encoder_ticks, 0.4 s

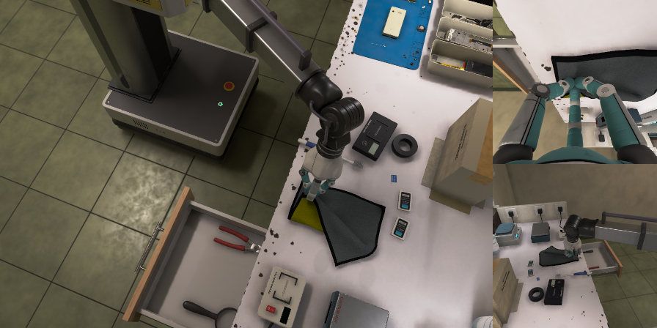R joints 32 148 148 -20 -78 0, 676 -487 295, 1 -39 -92, 87 -45 20, 2, tips 0 -9 147, 8 3 148, -8 5 148. Torso joints 531. Camera 637 -836 1242, -14 35 -93, 93 36 0
2412,148,148,1823,1164,2043,2,0,-9,147,8,3,148,-8,5,148,531

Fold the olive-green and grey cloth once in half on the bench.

2413,144,144,1818,1167,2001,40,0,20,127,-27,-15,116,29,-17,115,531
